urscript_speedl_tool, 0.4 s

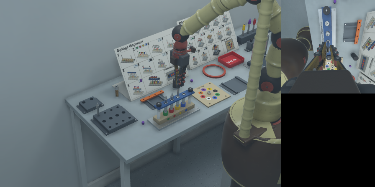R 182 1256 1795, 1 100 0, -59 1 81, 13. Base. Camera 1460, 0 59 81, 100 1 0

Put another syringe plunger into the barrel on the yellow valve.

speedl(in_tool([0.000, 0.002, 0.008, 0.00, 0.00, 0.00]), a=5)
rq_move(255)
set_base([0.000, 0.000, 0.000])
